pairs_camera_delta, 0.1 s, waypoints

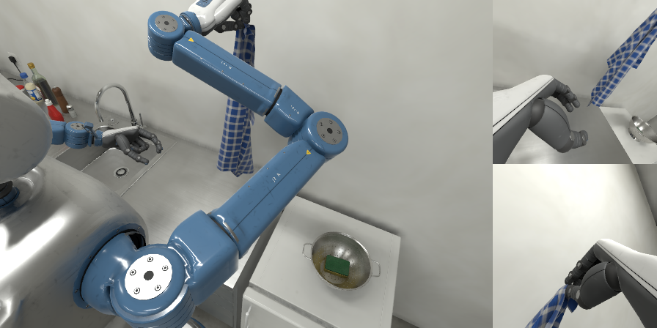R -13 -428 805, 57 -6 82, 40 -85 -35, 0, tips 21 49 175, 33 65 176, 9 66 177, -15 61 80, -31 59 72. L -391 -41 1134, 76 64 10, -44 63 -64, 60, tips 21 -26 177, 34 -107 178, 9 -107 178, -14 -57 94, -30 -56 84. Camera 1149, 3 -69 -72

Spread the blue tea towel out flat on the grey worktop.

R: position x=+0 y=+0 z=+0 rotation rx=+0.1 ry=-0.2 rz=-0.2 grip=+1 thumb thumb_x=+3 thumb_y=+28 thumb_z=-11 index index_x=-4 index_y=-11 index_z=-5 middle middle_x=-2 middle_y=-12 middle_z=-8 ring ring_x=+0 ring_y=+0 ring_z=+0 little little_x=+1 little_y=+0 little_z=+1 | L: position x=+0 y=+0 z=+1 grip=+1 thumb thumb_x=+0 thumb_y=+0 thumb_z=+0 index index_x=+0 index_y=+0 index_z=+0 ring ring_x=+0 ring_y=+0 ring_z=-1 little little_x=+0 little_y=-1 little_z=-1
